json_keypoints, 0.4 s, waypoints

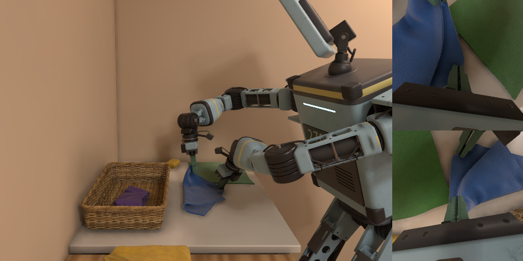R 470 -350 872, -12 17 -98, 25 96 13, 4. L 373 -278 818, 20 -45 -87, -91 -41 0, 3. Base. Camera 790 909 1337, -24 -94 -22, -97 24 3
{"right": {"points": [485.0, -370.3, 988.9, 467.3, -361.5, 870.0, 473.4, -338.4, 873.2]}, "left": {"points": [348.7, -223.6, 922.1, 361.9, -282.7, 817.8, 383.3, -273.0, 817.7]}, "base": [0.0, 0.0, 0.000]}

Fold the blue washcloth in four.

{"right": {"points": [484.9, -371.2, 1003.9, 467.8, -360.1, 885.2, 474.2, -341.3, 887.7]}, "left": {"points": [354.9, -209.4, 940.3, 368.2, -266.5, 835.1, 386.4, -258.3, 834.9]}, "base": [-0.1, -0.4, 0.000]}
